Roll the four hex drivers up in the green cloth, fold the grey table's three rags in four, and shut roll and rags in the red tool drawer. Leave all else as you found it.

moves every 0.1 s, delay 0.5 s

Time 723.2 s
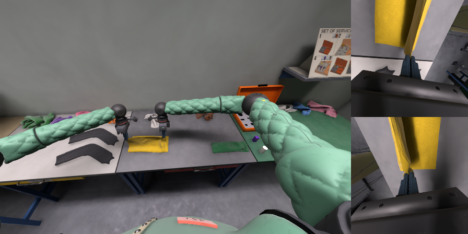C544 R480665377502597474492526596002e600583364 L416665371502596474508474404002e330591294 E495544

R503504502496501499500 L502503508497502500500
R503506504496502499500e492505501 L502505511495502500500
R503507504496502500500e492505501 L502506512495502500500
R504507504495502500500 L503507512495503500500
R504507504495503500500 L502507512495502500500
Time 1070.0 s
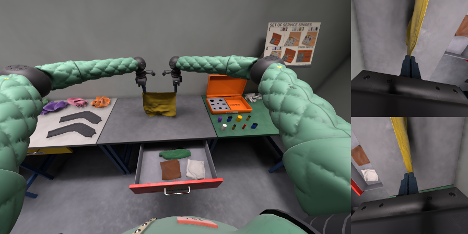C544 R501624452500600504493496600002e597545368 L441624448500600504506504400002e368544342 E495544

R502514483503500500500 L501514483503500501500
R502513483503500500500 L501513483504499501500
R502513483503500501500 L502513482503500500500
R502515483503500501500 L502515483502500500500
R502516483502500500500 L501515484502500500500
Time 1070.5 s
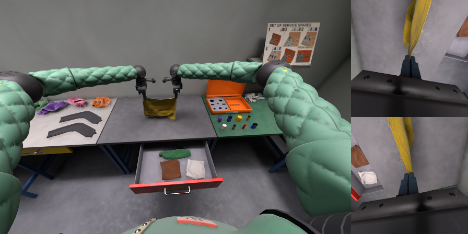C544 R501632444499600509493491599002e603547366 L442632440500600509506509401002e362547338 E495544

R502516483502500500500 L502516483502500500500
R502514484502500500500 L502514483502500500500e499509499
R502514483502500500500e500509500 L502514482502500500500e500508499
R502513482 L502512482
R501511480499500500500 L502512481499500500500
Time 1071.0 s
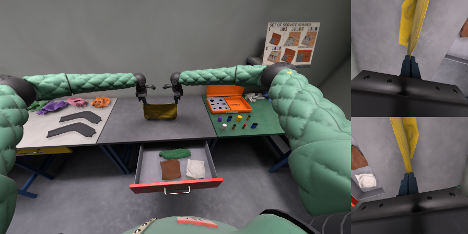C544 R502639436499599514493486599002e608549365 L442639432499599515507515401002e357549335 E495544

R502514479498500500500 L502513480
R502512480498500500500 L502513479498500500500
R502512480498500500500 L502512479498500500500
R502511478498500500500 L502510479497500500500
R502509478497500500500 L502508479497500500500e502507501
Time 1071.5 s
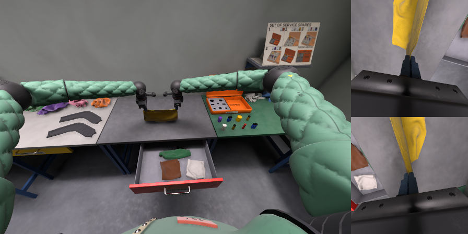C544 R503647427499599516494484598002e611553364 L442647423499599517507517402002e354552333 E495544

R503507478496500500500 L502507477497500500500e503505502
R502505479496500500500 L502505478497500500500
R502505480497500500500 L502505480496500500500
R501502485497500500500 L501502486
R501500491 L501501491498500500500
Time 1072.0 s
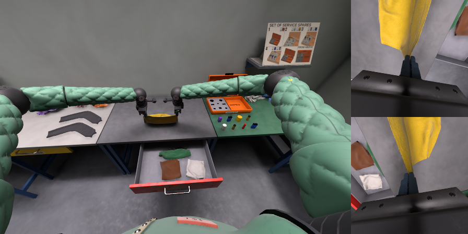C544 R503654417499599512494488599002e614556362 L443654413499599512507512401002e351555330 E495544

R501499496
hold
hold
hold
hold
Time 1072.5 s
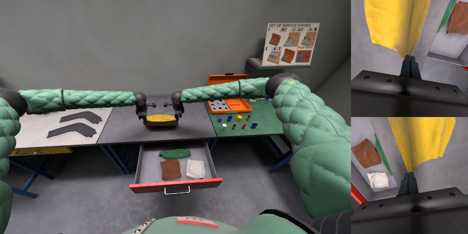C544 R504657409499600507494493600002e616558362 L444656405499600508506508401002e350556329 E495544

hold
R502499497 L502499497
R504500496e495502502 L504499496
R507500493501499500500 L507500493501500500500
R509500490502499500500 L509500490
R512502487502500500500 L512501487502500500500
R513501487 L513500487
R514500486501500500500 L514500486502500500500
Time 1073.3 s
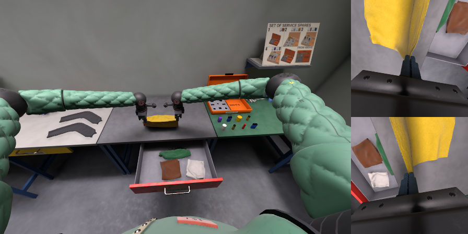C544 R504657409499600507494493600002e616558361 L444657405499600507506507400002e350557329 E495544

R514499486501500500500 L514499486
R514499486 L515499486e511502509
R514499487 L514498487
R513499488 L513498488
R511499488 L511499488
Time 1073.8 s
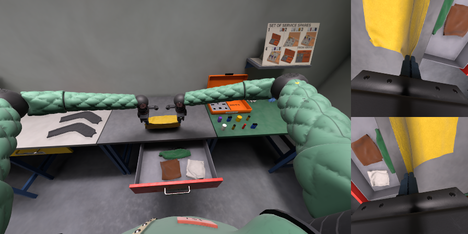C544 R509658404499600509493491599002e622558359 L449658400500600510506510401002e350558329 E495544

R508499491 L508499491
R505499495 L504499495
R502499497 L502499497
hold
hold
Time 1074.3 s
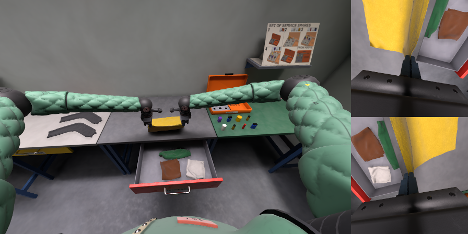C544 R516658397499600510493490599002e629558355 L456658393500599511506511401002e352558331 E495544

hold
hold
hold
L499499499
hold
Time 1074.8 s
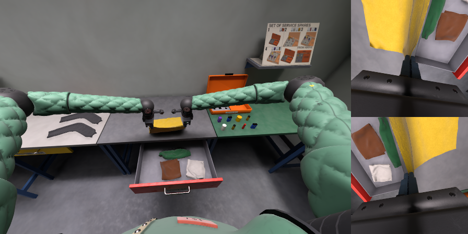C544 R518658396499600510493490599002e631558354 L458658392500599510506510401002e353558332 E495544

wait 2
R500498501e494498504 L500498501
R500498503e494499504 L499498502499499500500
R499497508498499500500 L499497505498499500500
R498497512497498500500 L499497508497498500500
R497497516497498499500 L499497510497498500500
R497498517496498499500 L498498511496498500500
R497498517496498500500 L498498512496498500500
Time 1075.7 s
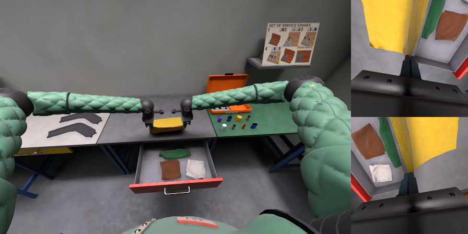C544 R518658397499600510493490599002e630556354 L457658392500599510506510401002e352558332 E495544

R498498517496498500500 L498498512496498500500
R498498516496498499500 L498499511496498499500e512502509
R497500515495498499500 L497500511495498499500e511504508
R497504514495498499500 L497503511495498499500e513507509
R497508514494498499500 L498508511494498499500e514513509
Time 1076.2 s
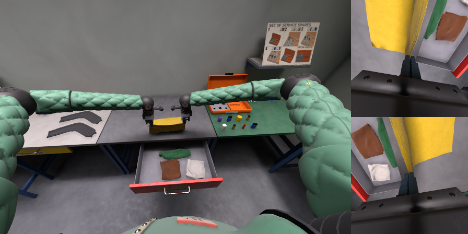C544 R517657404500600504490496599002e626556357 L456657397500600504510504401002e355558334 E495544

R498509514494498499500 L498510512494498500500
R498511514494498499500 L498511512493498500500
R497510514494499500500 L498510511494499499500
R498510513494500499500e476513508 L498509511494499499500
R497509513495500499500e472512510 L497510512495499499500
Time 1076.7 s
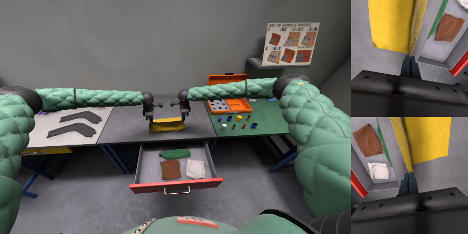C544 R515659412501600495487505599002e619559360 L455658404501600496513496401002e359559336 E495544

R497509513495500499500 L498510512495500499500
R497510513495500499500 L498511512495500499500
R498510514495500499500 L498509513494500499500
R498510513495500499500 L498509513494500499500
R499510513495500499500 L498510512495500500500
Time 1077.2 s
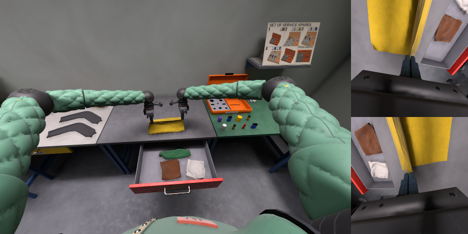C544 R514665420502599484485517597002e610563363 L454664410502599484515484403002e365564339 E495544

R498509513495500499500 L498510513495500500500
R498509513494500499500 L499509513495500499500e529514513
R497510513494500499500 L498510513495500499500
R498510514495500499500 L498509513495500500500
R498509513496500499500 L498510512495500500500
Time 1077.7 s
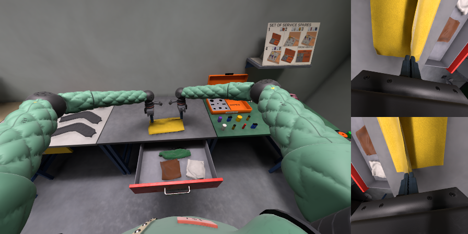C544 R513670427504597474485526595002e601569366 L453670417504596474515473405002e372570343 E495544

R499509513496500499500 L498509513495500499500
R499509514495500499500 L497510513495500499500
R498510513495500499500e449520502 L498509513495500499500
R498510513496500499500e447519501 L498509514497500500500
R499509513 L499509514498500500500
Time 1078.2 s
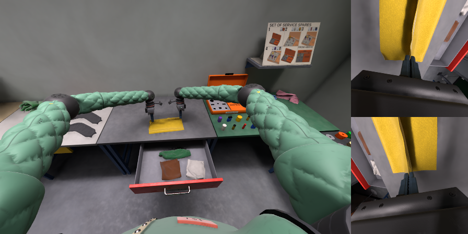C544 R511676434505593464486536592002e588576367 L452676424505593465515464408002e382575347 E495544

R499509512499499500500 L499510512498500500500
R499507509499499500500 L498508510
R499505505499500499500 L499505506
R500502502 L499502503
L500500501500501500500
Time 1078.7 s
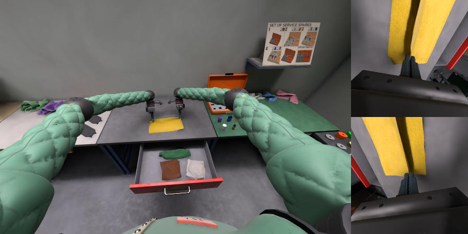C544 R510682442507590457486544589002e573582368 L451682431507590457514457411002e394582350 E495544

R502498498500500500500
hold
hold
hold
hold
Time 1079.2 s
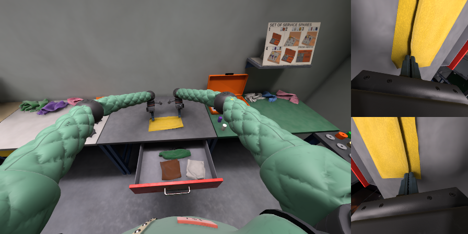C544 R510686446507589455486546588002e565585368 L450686436507589456514455412002e400585351 E495544

R501496498 L500496497
R501494497502500500500 L501493497501500501500
R501489495503500500500 L501489496503500501500
R502485493504501501500 L501485495504500501500
R502482492505501501500 L501481493505501501500e495491500
R503481491506501501500 L501479492506501501500e492488500
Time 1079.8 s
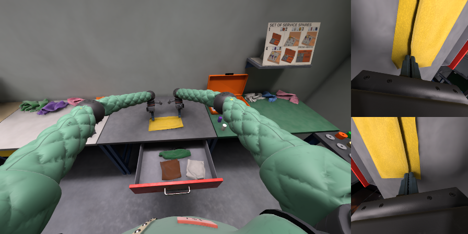C544 R510686446507589455486546588002e564585368 L450686436507589455513455412002e400585351 E495544

R501479490507501501500 L501480491506501501500e491489499
R502480489506501501500 L501481492506500500500
R502480488506500501500e513489500 L501482491506501500500
R502480488506500501500e512488500 L501482490506501501500
R502481488506501501500 L501483489506500501500
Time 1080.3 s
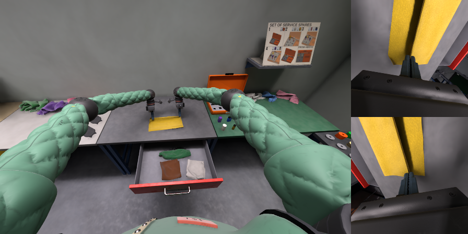C544 R510680443506592461487539591002e578578368 L451680434505592461513461409002e391578350 E495544

R502482487505501501500 L502484488506500501500
R502481486506501501500 L501483489506500501500
R502481486506500501500 L502484488506501501500
R502481485506500501500 L501485487506501500500
R501483484505500501500e511492497 L502485487506501500500
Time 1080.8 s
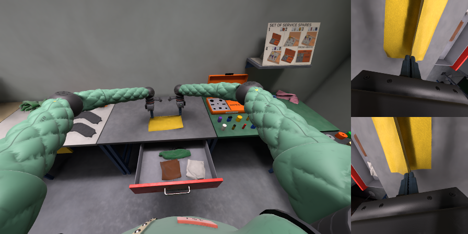C544 R511670439504596472487528595002e593569368 L451671430503596472512472405002e380570347 E495544

R502484485506501501500e511492497 L501486487505500501500
R502484485505501501500e510493497 L502486487505500501500
R502485483505501501500 L501486486506501501500e495492498
R501485483505500501500 L501487485506501500500
R502486482505500501500 L501487485505501500500
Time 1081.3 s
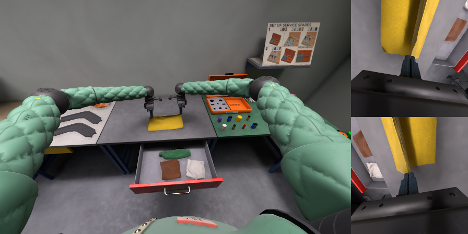C544 R512662432502598482488518598002e604562365 L452664424502598483512483402002e370564343 E495544

R502487481505501500500 L501489484505500501500
R502488483505501500500 L502490486505501501500
R501490485504501500500 L502491487504501500500
R501493489503500500500 L501494490503500500500
R501495492 L501496493
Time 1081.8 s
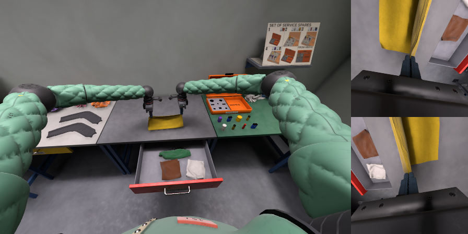C544 R512655424501600492488508599002e613556362 L452657418501600493511493401002e363559339 E495544

L500498497
hold
L500498499
hold
hold
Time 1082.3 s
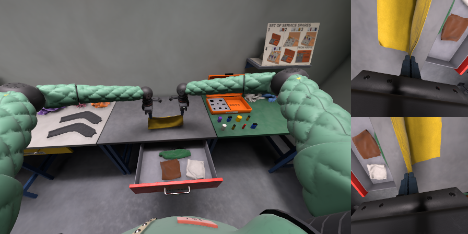C544 R513650418500600500489500599002e619553361 L453654412500600500511500401002e359556337 E495544

hold
R500499501 L500499500
R500499504499500500500 L500500503499500500500
R499501508497500500500 L499501507497500500500
R499502512496501500500 L499502511496500500500
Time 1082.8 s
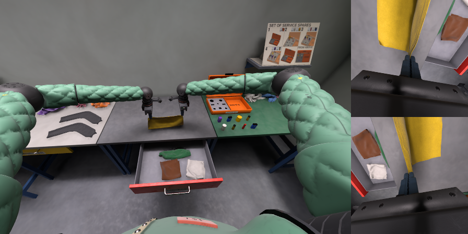C544 R513650417500600499489501599002e619552360 L453653412500600500511500401002e359556336 E495544

R498504515495501500500 L499503514495500499500e518507512
R499505517495500499500e477510509 L499504516494500499500
R498506517494499499500e473510510 L498504516494500500500
R498505517494500499500 L498505515494500500500
R499507516494500500500 L498506513494500499500
R499509515494500500500 L499507513494500499500
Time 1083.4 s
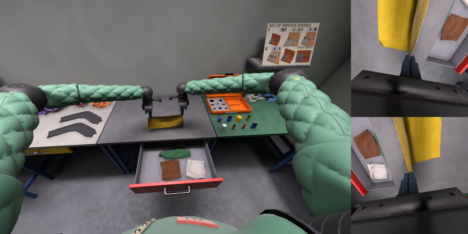C544 R513651421500600495490505599002e615555362 L453655416501600495511495401002e363557339 E495544

R499511515494500499500 L499509513494500500500
R498511514495500499500 L499511513494500500500
R499513514495500499500 L499511513495500499500
R499514513494500499500 L499512512494500499500
R499514512494500499500 L499512510494500500500
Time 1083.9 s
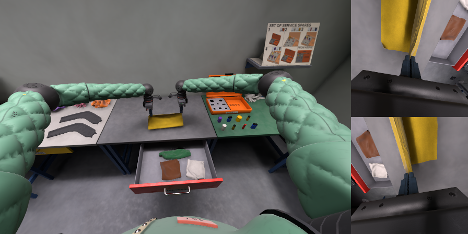C544 R512655430501599484490516598002e606559365 L452658423502599484510484402002e371561343 E495544

R499514511495500499500e463520506 L499512509494500500500
R500515511496500499500e461520506 L499513509495500500500
R500514511496500500500e462521504 L499514509496500500500
R499515510496500500500 L500513509496501500500
R500517509497500499500 L500515507496500500500
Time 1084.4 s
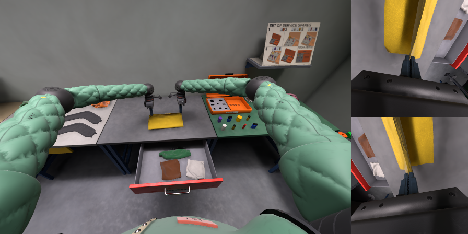C544 R511663438503596473490527596002e594567368 L451665430503596473510472404002e381568348 E495544

R499517508497500499500 L500516506496500500500
R499518506497500499500 L499515505496500500500
R500519504497500500500 L499516504497500500500
R500518503 L499517503498500500500e539521507
R501517502 L499516502499500500500e536518505
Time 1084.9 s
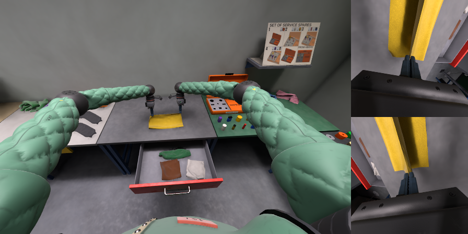C544 R511671444503593465490536593002e582573369 L451672436504593464509464407002e391575351 E495544

R500514501500500499500 L500513500
R501511499 L500510499
R500506498 L499506499500500500500
R501501499500500500500
hold
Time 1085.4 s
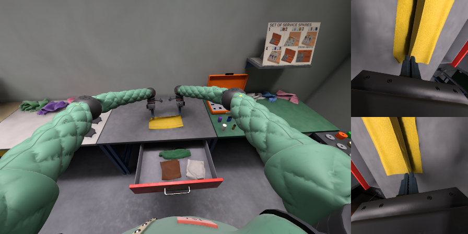C544 R510681447504592460490540591002e571582368 L450681438504591459510458410002e401581352 E495544

hold
hold
hold
R500498499
hold
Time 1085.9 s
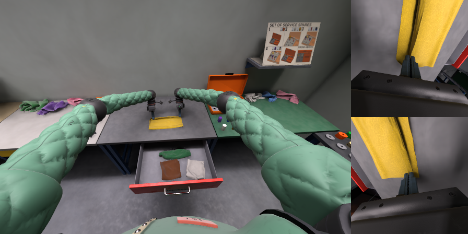C544 R510686448504591459491541591002e568585368 L450685439505591458509458410002e403584353 E495544

hold
hold
R501497498500500500511 L501498498501500500510
R501496498500500500525 L501497498502500500524
R501495499501500500500 L500496499502500501500
R500495500502500500531 L500496500503500501528
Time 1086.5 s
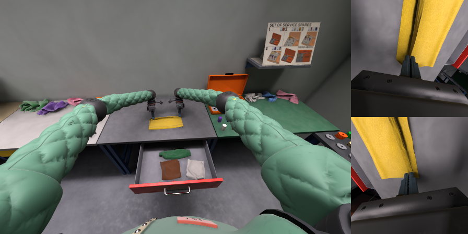C544 R510686448504591459491541591002e567585368 L450685439505591458509458410002e403584353 E495544

R500495501505500500500 L500495500506500501500
R500496500509500501504e499498502 L500496500509500501504
R501499501513500501500 L499498501512500501500
R501501502516500502500 L500501502515500501500
R499503504517500502500 L499503505517500502500e491498497
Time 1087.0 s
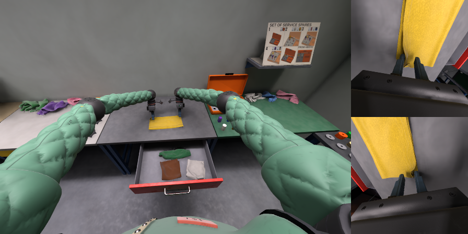C544 R510685448504592460491540591040e569584368 L450685439504592461510461409040e401582352 E495544

R499503507517500502500 L500503507517500502500e495498498
R498502510515500502500 L500501510515500501500e500501500
R499500513513500502500 L499500512513500501500
R499499514508500501500 L499499515508500501500
R499498515 L499499515
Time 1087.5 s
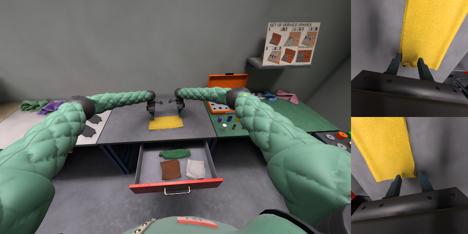C544 R510685450502598482490518598044e582578368 L450685441501598482510482402044e390578350 E495544

R498497515 L498498516
R499497514 L498497514
R499492512 L498492512
R499489509e474506502 L500489509
R500490505 L500490505501500500500
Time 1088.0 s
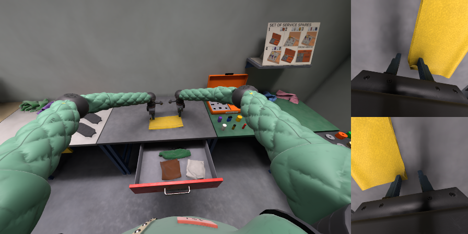C544 R509686457500600500490500599044e584576368 L450686448500600500510500401044e388576350 E495544

hold
hold
hold
R500494499500502500500 L499494499
R501488498500504500500 L498488499
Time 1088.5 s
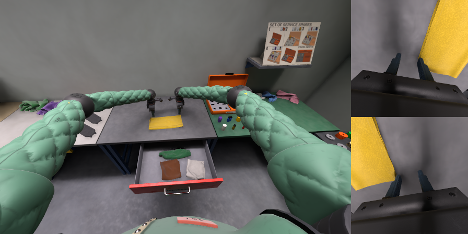C544 R509684463500600500490500599044e579576369 L449684454500600500510500401044e392576351 E495544

R501478498500507500500 L496477498e506495504
R502472497500511500500 L495471496e502490503
R502472495500514500500 L492468495
R502479494500516500500 L489472492
R501488493500517500500 L484476490
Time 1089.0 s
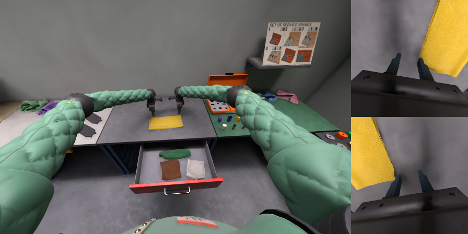C544 R509682463500600500492500600044e580575369 L448682454500600500510500401044e391575350 E495544

R502494492500517500500e491503502 L479481487
R502496490500517500500 L475484483
R501495489500517500500 L471485479500501500500
R502497487500517500500 L468487476e476496487
R502497486500517500500 L466487475e475495485
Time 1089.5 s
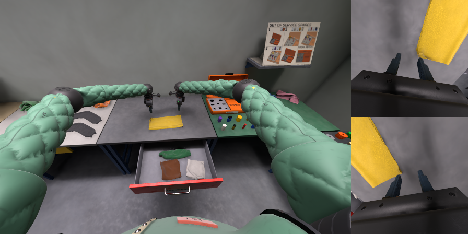C544 R509672462500600500517500599044e585569369 L443669452500600500510500401044e382566349 E495544

R503498485500516500500 L466489474e476497485
R502498485500516500500 L466491473e475499482
R502499485500517500500 L465493473499501500500e477500483
R502497487500517500500 L467494476499501500503e481500485
R503499487500517500500 L470496477
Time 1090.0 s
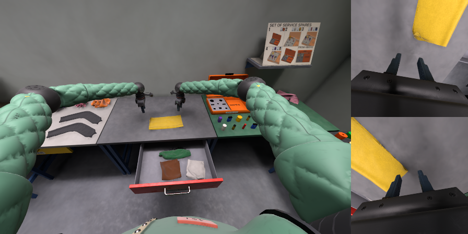C544 R510671456500600500546500589044e591566369 L429662441500600501509501400044e365560339 E495544

R503498487500517501500 L472497479
R503499487499516501500e497505500 L474498480
R503501487499517501500e498505499 L473499480500501500500
R502502488499517501500e496507500 L474498481
R502504487500517501500 L474498481
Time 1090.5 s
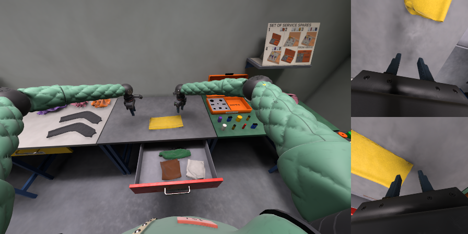C544 R511670449500600500572500569044e596564368 L410659428500600500509500400047e349556327 E495544

R502504487500517501500 L475498481
R502504487500516501500 L476498481
R503505488499517501500 L475498482e491501489
R502506488499517501500 L477498483e492501490
R502506488500515501500e496508500 L480498485500501500500e494502493
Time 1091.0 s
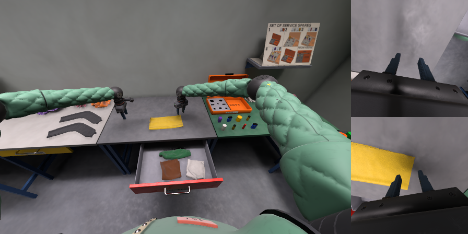C544 R512672444499600500588501547044e601563367 L397659420500600500508500400047e338555317 E495544

R502505490500513501500e496507500 L482499486
R501502493500509501500 L488498490
R502503495499505500500 L493499493
R502500497500503500500 L498497497
hold
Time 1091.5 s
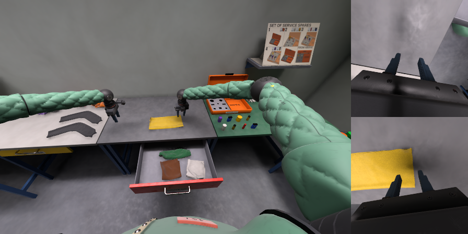C544 R513675438497600500598503520044e604564366 L385659412500600500507500400047e330554307 E495544

hold
R501499499
hold
hold
hold
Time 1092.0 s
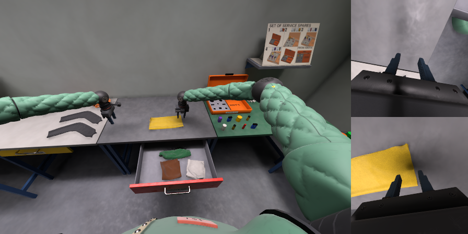C544 R513677436496600500599504510044e606565365 L381659409500600500507500400047e328554303 E495544

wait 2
R501501499
R501503499500499500500
R500508499
R499512499500499500500
R499517499500499500500
R499519500500498500500
R499518500e483516502
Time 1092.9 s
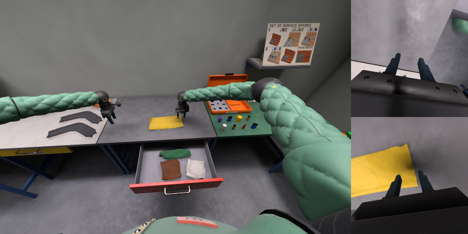C544 R513678436497600500599503510044e605565365 L381659409500600500507500400047e328554303 E495544

R499515499
R500509499501499500500
R500506499
L502498499
hold
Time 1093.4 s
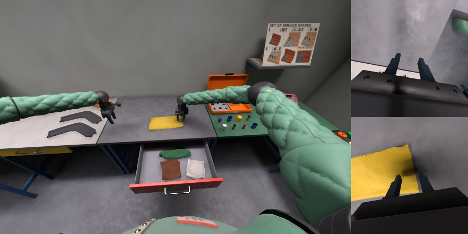C544 R512687436497600499599503513044e602571365 L381659409500600500507500400047e328554303 E495544

L501499500
hold
R501503499500500500496
R500503499
R499503499500499500492
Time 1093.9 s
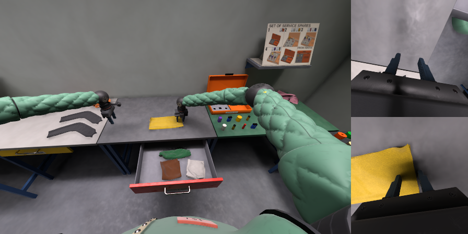C544 R512689437497600500599503513044e600572366 L381659409500600500507500400047e328554304 E495544

R499503498
R499503498500500500495
R498503498
R499503498500500500497
R499503498
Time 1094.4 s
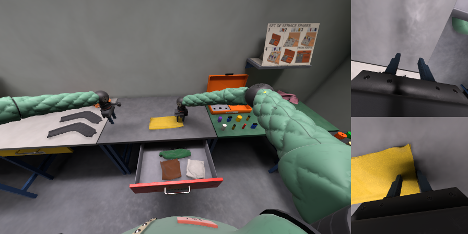C544 R511689437496600499599504514036e600572366 L381659409500600500507500400047e328554304 E495544

R499503498500500499496
R498503498
R499503498500500500496
R499503497500500500500
R500503497500500500496
